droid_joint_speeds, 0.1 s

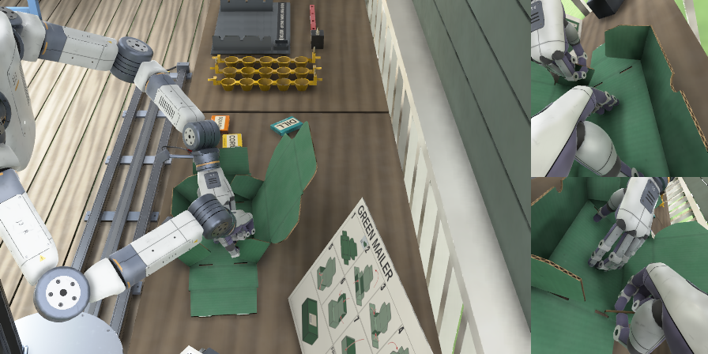R joints 26 40 -32 95 68 -61 -53, 549 -203 47, 23 -3 -97, 31 95 5, 0, tips 11 35 107, 20 48 107, 7 47 62, -10 41 57, -22 41 52. L joints 63 19 -91 80 82 -40 -27, 509 -64 15, 1 -3 -100, -14 99 -3, 96, tips 15 11 122, 21 -106 124, 4 -106 125, -13 -107 122, -28 -104 102. Torso joints 690. Base. Camera 408 -1395 1135, 14 79 -59, 98 -18 -1

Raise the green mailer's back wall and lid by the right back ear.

[-0.05, -0.01, -0.01, -0.03, 0.00, 0.06, -0.05, 1.00, 0.011, 0.003, 0.000, 0.004, 0.014, 0.020, 0.000, 0.000, 0.000, 0.000, 0.000, 0.000, -0.003, 0.009, -0.005, 0.00, -0.01, 0.00, -0.02, 0.02, 0.00, -0.02, 0.09, 0.000, 0.000, 0.000, 0.000, 0.000, 0.000, 0.000, 0.000, 0.000, 0.000, 0.000, 0.000, 0.000, 0.000, 0.000, -0.001, 0.000, 0.000, 0.00]
